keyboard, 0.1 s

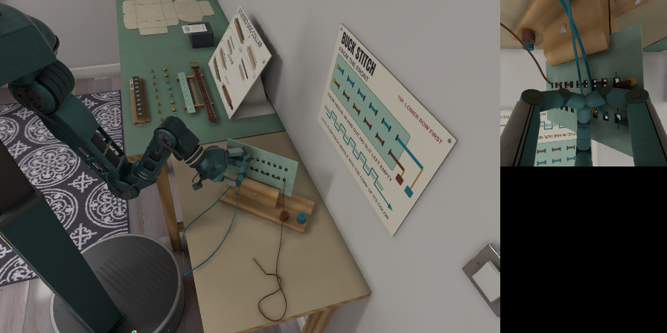R 21 726 663, 79 48 38, -14 -47 87, 0, tips 0 -6 136, 9 5 137, -6 4 136. Base. Camera 889, 3 74 67, 100 -4 0

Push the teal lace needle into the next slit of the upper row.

> a1 f1 s1
